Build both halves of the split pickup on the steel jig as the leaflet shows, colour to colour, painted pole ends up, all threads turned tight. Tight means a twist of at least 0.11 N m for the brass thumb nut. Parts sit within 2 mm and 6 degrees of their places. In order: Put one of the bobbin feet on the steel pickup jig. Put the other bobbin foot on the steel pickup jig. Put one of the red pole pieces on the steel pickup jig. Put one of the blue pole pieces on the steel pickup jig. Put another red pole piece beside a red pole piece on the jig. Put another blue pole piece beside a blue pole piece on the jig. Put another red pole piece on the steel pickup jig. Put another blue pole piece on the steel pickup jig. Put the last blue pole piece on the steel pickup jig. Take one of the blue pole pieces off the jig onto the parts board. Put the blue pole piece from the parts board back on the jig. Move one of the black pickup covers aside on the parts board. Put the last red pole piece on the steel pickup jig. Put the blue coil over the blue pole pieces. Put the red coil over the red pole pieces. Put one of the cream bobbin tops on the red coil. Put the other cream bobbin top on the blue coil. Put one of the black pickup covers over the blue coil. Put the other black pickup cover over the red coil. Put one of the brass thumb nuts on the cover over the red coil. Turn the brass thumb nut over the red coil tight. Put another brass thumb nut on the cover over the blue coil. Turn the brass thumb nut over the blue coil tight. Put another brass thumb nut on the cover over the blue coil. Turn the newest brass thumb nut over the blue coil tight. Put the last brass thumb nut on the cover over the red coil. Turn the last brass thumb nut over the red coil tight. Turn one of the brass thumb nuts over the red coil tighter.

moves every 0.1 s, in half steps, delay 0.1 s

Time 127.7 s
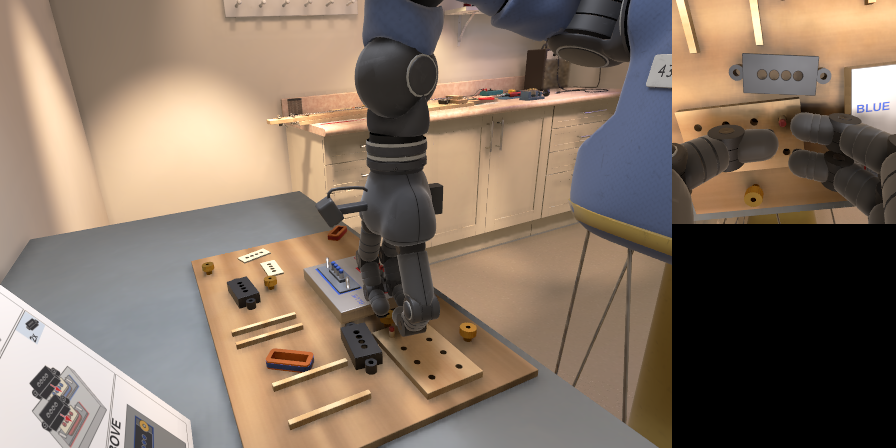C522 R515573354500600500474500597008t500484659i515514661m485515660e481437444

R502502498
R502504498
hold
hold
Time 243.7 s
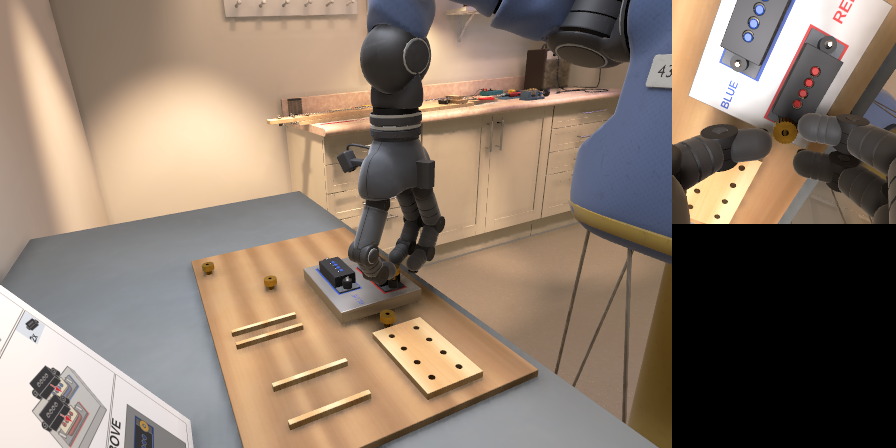C522 R517569375500600500560500580017t500479659i515519661m485518660e484435465

R506498506500408500500
R504498504500408500500e504498510
R502498504500408500500
R500496502500408500500
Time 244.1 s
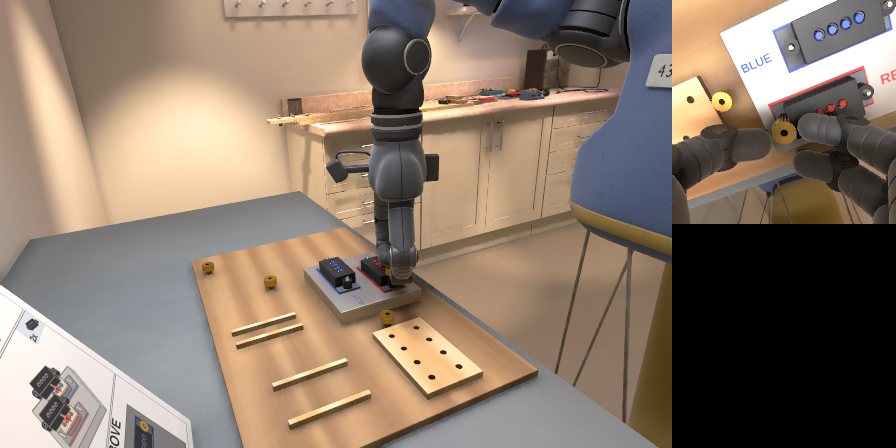C522 R518569376500600500493500600017t500479659i515519661m485518660e484435466

R500496502500408500500e504498508
R500498504500406500500
R500498504500408502500
R498498504500408502500e504498508
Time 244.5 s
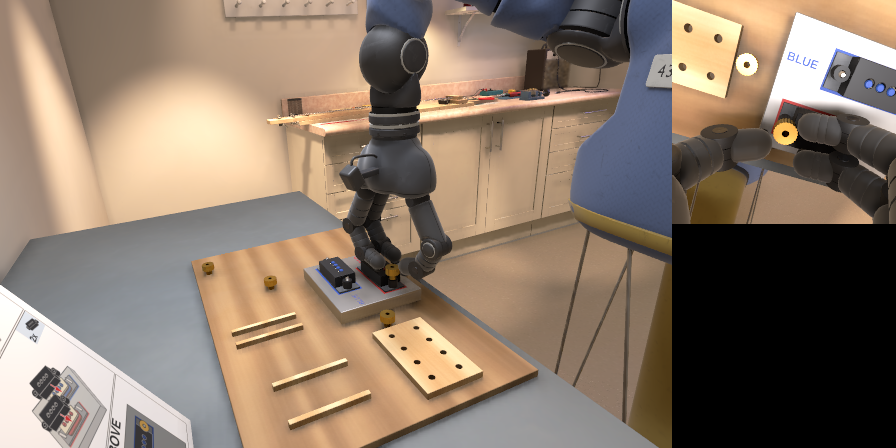C522 R517569377500600500429500571017t500479659i515519661m485518660e485434467

R498496502502408500500
R498498500502408500500
R496500498500408500500e502502504
R496500500500412500500t500504500i500496500m500497500
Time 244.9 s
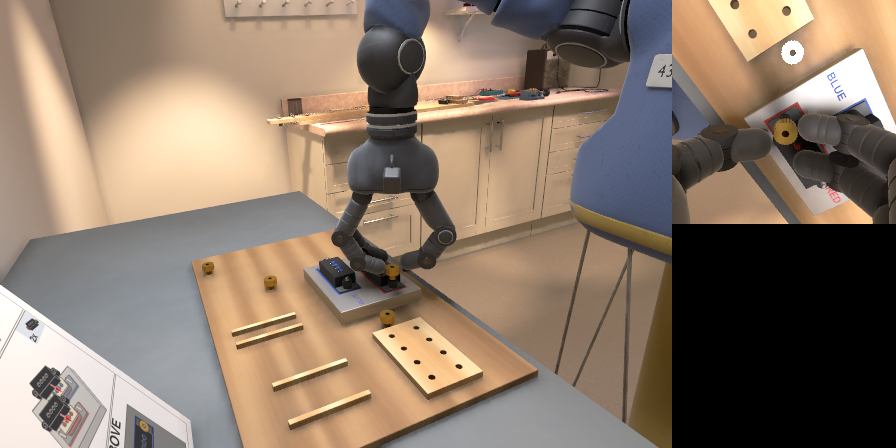C522 R516569377500600500400500508017t500479659i515519661m485518660e485433468

R500500500500442500500t500506500i500494500m500495500
Rm500495500
R502500498t500499499i500499499m500495500
R502500498500500500500m500495500
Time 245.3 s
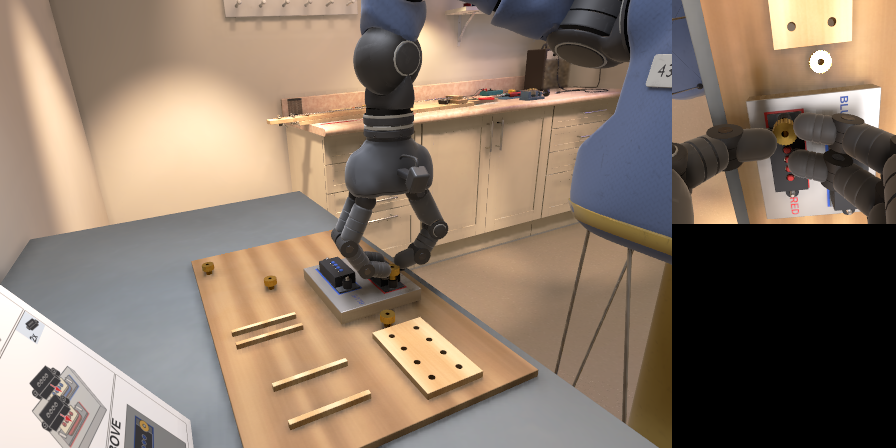C522 R516569378500600500403500474009t500483660i515516661m485514660e486433468

Rm500495500
Rt500501500m500500499
R504498498500504500500t500504498i500496498m500498498
R506498498500536500500t500508496i500494497m500496497
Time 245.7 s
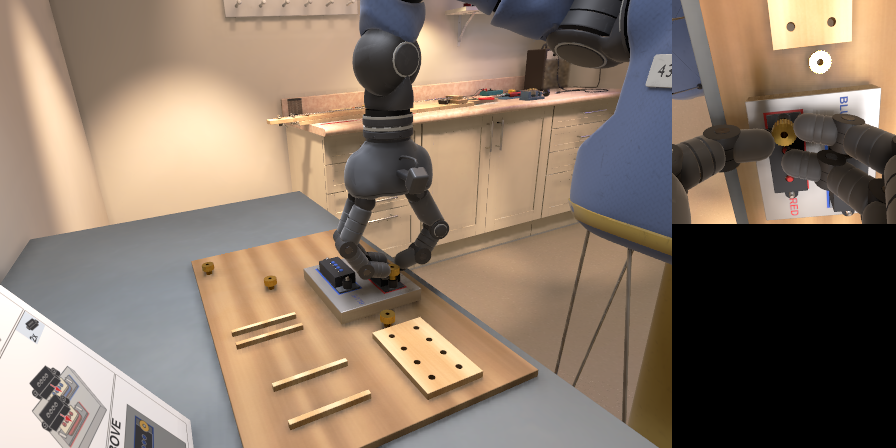C522 R515570377500600500403500474009t500482658i515516660m485510660e485433468

R506498498500572502500t500508496i500493497e498504502
R508498498500590502500t500508496i500491497m500496498
R508498498500594500500t500510495i500490496m500496498e498506502
R506500496500592500500t500510494i500488494m500496498e498506502
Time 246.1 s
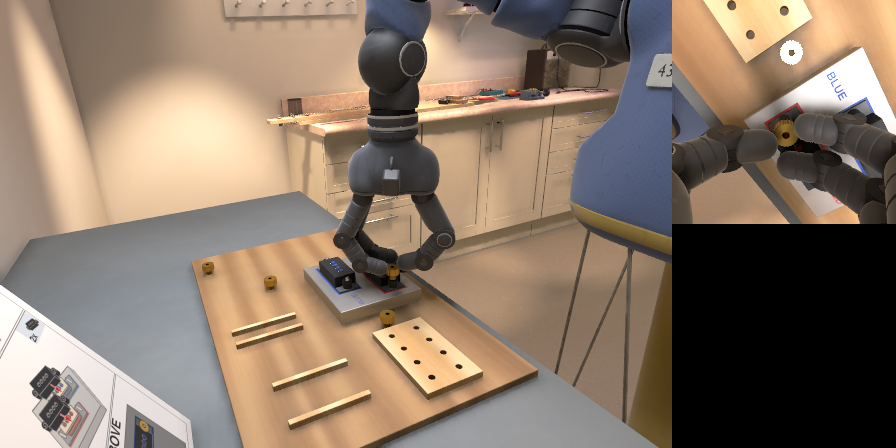C522 R517570377500600500404500528005t500484658i515517660m485505657e485434468

R506500496500592500500t500512493i500487493m500496498
R504500496500592500500e496510504
R504500496500594500500t500514493i500484493m500496499
R504500496500592500500t500514492e496508502
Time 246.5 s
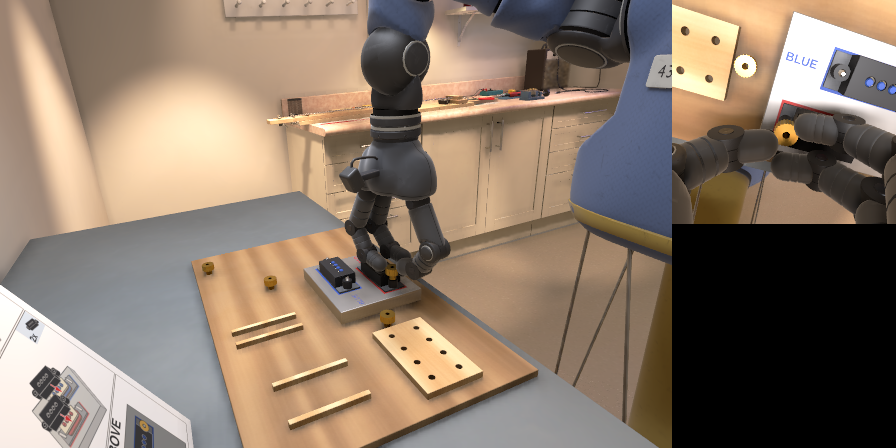C522 R517570376500600500445500584002t500484658i515517660m485501655e485434467

R504500496500592500500
R504500496500594500500e496508502
R502500494500594500500
R502500494500592500500e496510504
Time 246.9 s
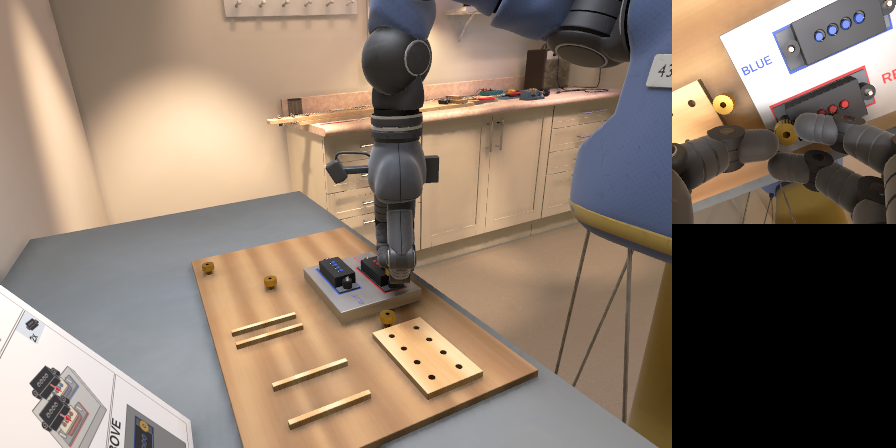C522 R517570375500600500514500599001t500484659i515517661m485499655e484435466

R502500496498592500500
R502500496498592500500e498510506
R500500496500592500500
R500500496500592500500e496510504
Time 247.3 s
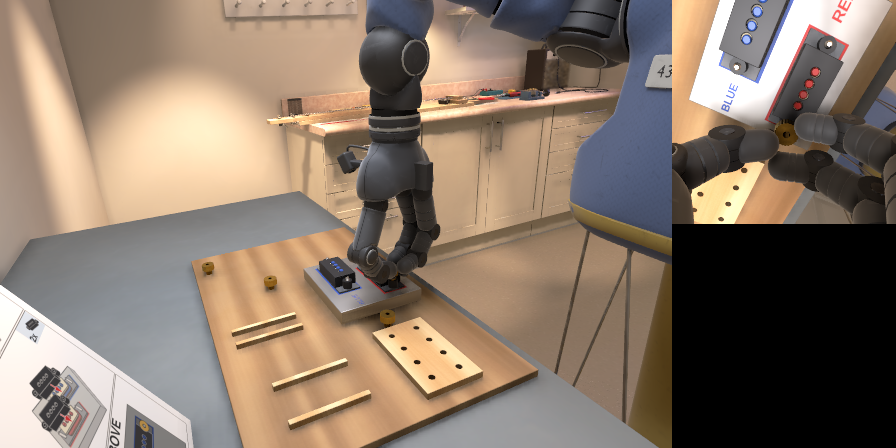C522 R517570374500600500575500566001t500485659i515517661m485499655e484436465

R500500496500594500500
R500500498500596500500e496512508
R500500498500596500500
R500500498500596500500e498512510
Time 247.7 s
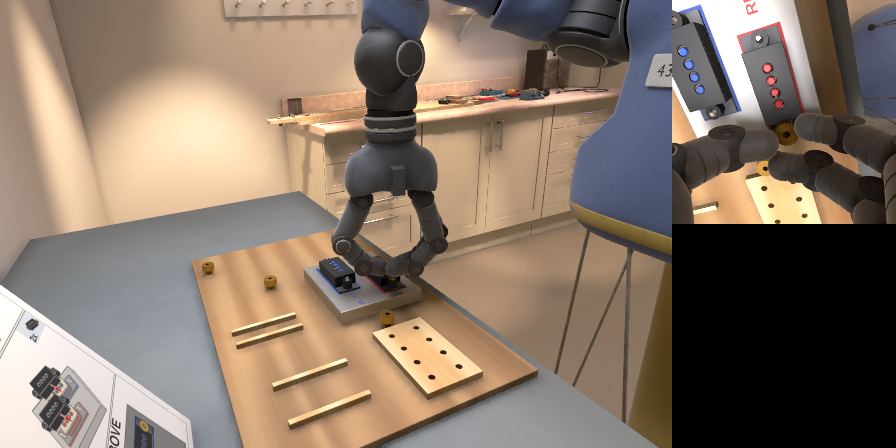C522 R516570374500600500600500500001t500485659i515517661m485499655e483437465

R500500498498596502500
R500500500498596502500e500510510
R500500500500598500500
R500500500500596500500e498512510
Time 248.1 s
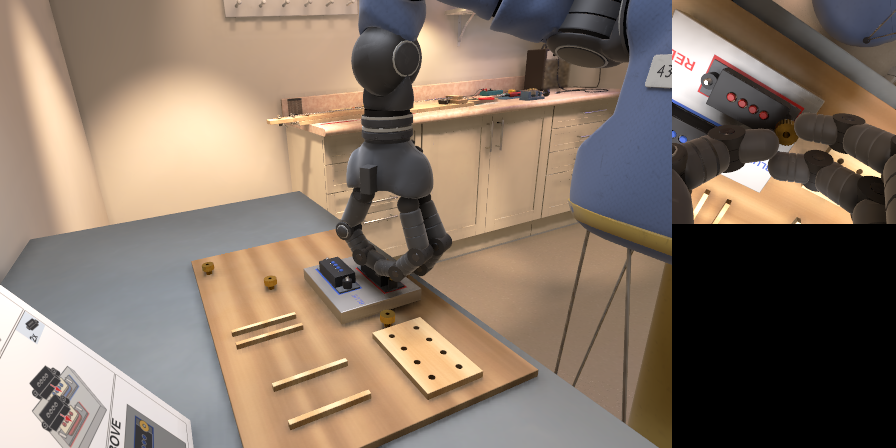C522 R515570375500600500574500433001t500484659i515517661m485499655e483439467

R502500500500594500500
R502500500500594500500e497512512
R502500502500594500500
R502500502500594502500i500483491e497510512
